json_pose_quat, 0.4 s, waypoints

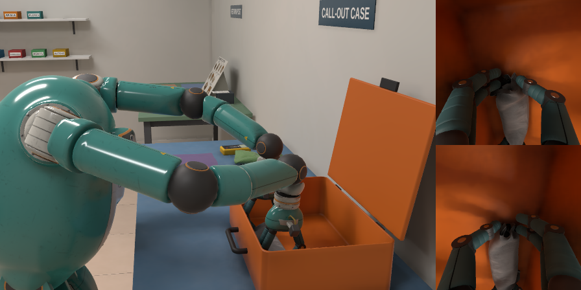R 526 -232 834, -9 -1 -100, -99 -10 9, 26, tips 0 -22 146, 12 21 146, -12 21 147. L 525 -26 830, -9 -1 -100, 99 -12 -9, 25, tips 0 22 145, 12 -20 146, -12 -21 147. Base. Camera 252 -1240 1419, 12 95 -27, 99 -13 -1
{"right": {"position": [0.526, -0.232, 0.834], "rotation": [0.031, 0.740, -0.671, -0.030], "gripper": 0.026, "thumb": [0.000, -0.022, 0.146], "index": [0.012, 0.021, 0.146], "middle": [-0.012, 0.021, 0.147]}, "left": {"position": [0.525, -0.026, 0.830], "rotation": [0.028, -0.746, -0.664, 0.036], "gripper": 0.025, "thumb": [0.000, 0.022, 0.145], "index": [0.012, -0.020, 0.146], "middle": [-0.012, -0.021, 0.147]}, "base": [0.000, 0.000, 0.000]}

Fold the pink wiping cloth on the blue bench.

{"right": {"position": [0.527, -0.240, 0.836]}, "left": {"position": [0.525, -0.020, 0.833], "rotation": [0.027, -0.745, -0.665, 0.036], "gripper": 0.026, "thumb": [0.000, 0.023, 0.145], "middle": [-0.012, -0.021, 0.146]}}
